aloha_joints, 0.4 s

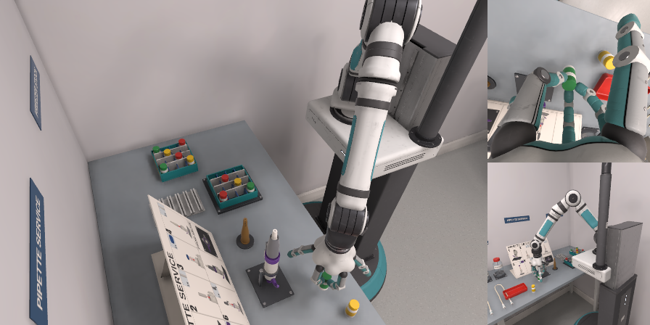R joints -51 31 113 0 36 -1, 365 383 104, 0 0 -100, 62 78 0, 20, tips 0 -17 146, 99 -32 140, 11 15 146, -11 15 146, -99 -32 140. Torso joints 712. Base. Camera 730 696 947, -27 -65 -71, -92 39 0
[-0.894, 0.545, 1.967, 0.009, 0.625, -0.010, 0.13, 0.000, -0.017, 0.146, 0.099, -0.032, 0.140, 0.011, 0.015, 0.146, -0.011, 0.015, 0.146, -0.099, -0.032, 0.140, 0.712, 0.000, 0.000, 0.000]

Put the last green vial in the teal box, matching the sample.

[-0.831, 0.254, 2.097, -0.002, 0.723, 0.009, 0.04, 0.000, -0.010, 0.143, 0.093, -0.030, 0.144, 0.007, 0.010, 0.143, -0.007, 0.009, 0.143, -0.095, -0.031, 0.143, 0.712, 0.000, 0.000, 0.000]
